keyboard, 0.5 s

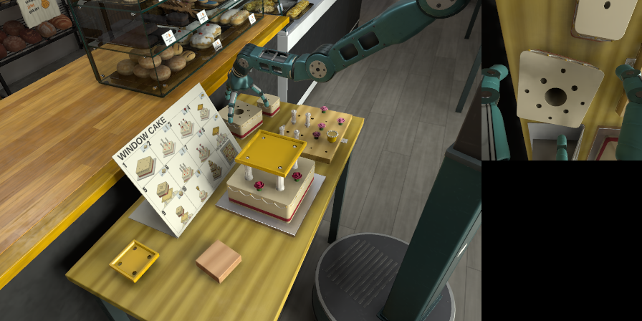R -49 720 1151, 0 100 0, 58 0 -82, 148, tips 0 -96 145, 83 48 145, -83 48 145. Base. Camera 782, -5 65 76, 100 7 0

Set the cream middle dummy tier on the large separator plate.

> f22 s1
